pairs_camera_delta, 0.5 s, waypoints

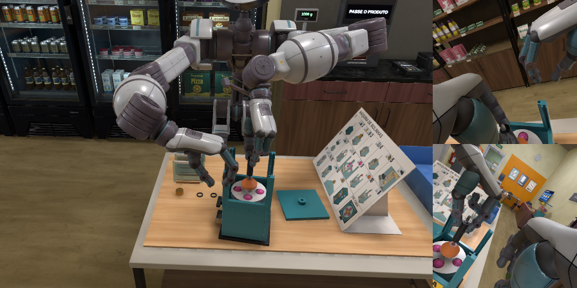R 3 90 810, 29 84 45, 95 -20 -23, 20, tips 22 38 153, 34 78 154, 9 79 154. L 104 40 914, -18 89 42, -34 -45 83, 3, tips 22 -41 153, 24 -73 156, 9 -55 79. Base. Camera 764, 1 -87 -50

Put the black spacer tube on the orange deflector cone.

R: position x=+0 y=+0 z=+0 grip=+1 thumb thumb_x=+0 thumb_y=+0 thumb_z=+0 middle middle_x=+0 middle_y=+0 middle_z=+0 | L: position x=+1 y=+14 z=+9 rotation rx=-0.6 ry=-0.1 rz=+0.1 grip=-3 thumb thumb_x=+2 thumb_y=-9 thumb_z=-2 index index_x=+1 index_y=+10 index_z=-4 middle middle_x=+0 middle_y=+1 middle_z=+1 | base forward=+0 left=+0 turn_left=+0.0
